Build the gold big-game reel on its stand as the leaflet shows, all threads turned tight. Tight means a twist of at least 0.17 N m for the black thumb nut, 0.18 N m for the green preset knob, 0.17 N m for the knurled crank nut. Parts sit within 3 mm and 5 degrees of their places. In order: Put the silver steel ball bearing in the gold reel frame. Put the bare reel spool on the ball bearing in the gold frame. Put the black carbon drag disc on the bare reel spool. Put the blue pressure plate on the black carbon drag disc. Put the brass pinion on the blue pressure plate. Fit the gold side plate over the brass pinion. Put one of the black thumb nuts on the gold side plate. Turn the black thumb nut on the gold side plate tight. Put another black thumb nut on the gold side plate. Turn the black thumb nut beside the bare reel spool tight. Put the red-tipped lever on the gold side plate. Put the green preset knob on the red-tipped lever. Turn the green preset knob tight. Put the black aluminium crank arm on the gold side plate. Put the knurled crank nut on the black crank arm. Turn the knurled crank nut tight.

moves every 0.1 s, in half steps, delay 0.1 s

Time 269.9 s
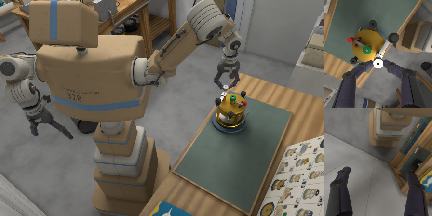C548 R378680386500600500599500484126t500426646i500574647e327598400 L557692450501600499400501498019t500518645i500483645e525589414

L498510504e504500508
L500504502
L500502502
L500502502
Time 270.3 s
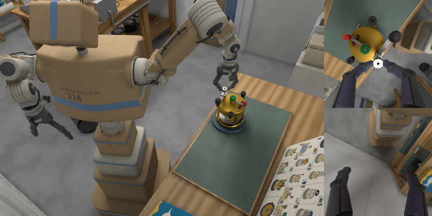C548 R378680385500600500599500484126t500426646i500574647e327598400 L557695450500600500400500496019t500518645i500483645e525589417

L498500502
hold
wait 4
L500498502
hold
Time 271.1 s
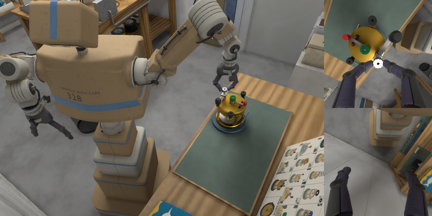C548 R378680385500600500599500484126t500426646i500574647e326598400 L557695450500600500400500496019t500518645i500483645e526589417

hold
L498498502
L498500502
L500502504
L500504504
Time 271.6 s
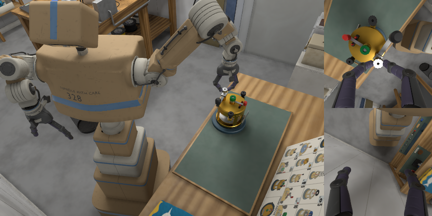C548 R378680385500600500599500484126t500426646i500574647e326598400 L557696450500600500400500496019t500518645i500483645e526589417

L500506504
L498508502
L498508502
L498508502
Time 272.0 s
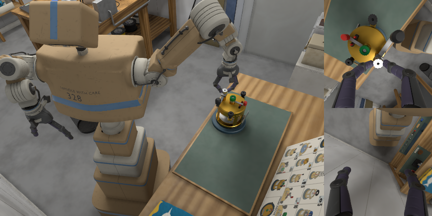C548 R379680385500600500599500484126t500426646i500574647e326598400 L557698451500600500400500496019t500518645i500483645e527590418

L498508502
L498506502
hold
hold
